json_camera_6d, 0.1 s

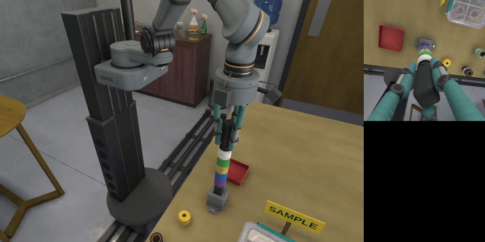R 125 54 595, 0 83 56, 38 52 -77, 33. Camera 654, 0 -82 -57
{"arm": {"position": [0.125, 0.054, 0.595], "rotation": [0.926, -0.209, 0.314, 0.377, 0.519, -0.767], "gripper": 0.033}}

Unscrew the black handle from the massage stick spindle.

{"arm": {"position": [0.124, 0.054, 0.595], "rotation": [0.648, -0.428, 0.630, 0.762, 0.363, -0.536], "gripper": 0.027}}
